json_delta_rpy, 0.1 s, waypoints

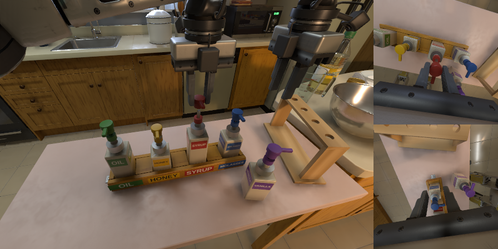R 400 -300 254, 0 0 -100, -100 -5 0, 34. L 418 -109 243, -1 1 -100, 1 -100 -1, 26. Base. Camera 123 -18 424, 75 -16 -64, -21 -98 0

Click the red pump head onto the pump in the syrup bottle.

{"right": {"position": {"x": 0.0, "y": 0.7, "z": -0.6}, "rotation": {"roll": 0.1, "pitch": -0.2, "yaw": -0.7}}, "left": {"position": {"x": 0.8, "y": 0.0, "z": -0.9}, "rotation": {"roll": 0.0, "pitch": -0.2, "yaw": -0.3}, "grip": 0.16}}
